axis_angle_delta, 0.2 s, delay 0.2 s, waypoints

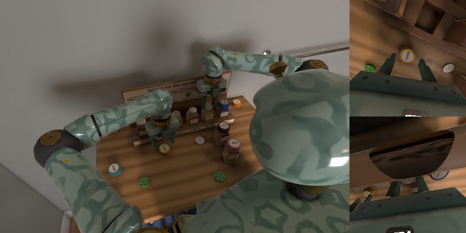R 586 -88 110, 0 0 -100, 0 -100 0, 37. L 487 139 53, 0 0 -100, 17 -99 0, 60. Base. Camera 60 209 609, 70 -19 -69, -28 -96 -2

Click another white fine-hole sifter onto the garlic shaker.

right position: 0.0 0.0 0.9; rotation: -0.69 -0.07 -0.72 0.8; gripper: 2.5
left position: 0.0 0.0 0.2; rotation: 0.06 -1.00 -0.06 0.1
base: 0.0 0.0 0.0
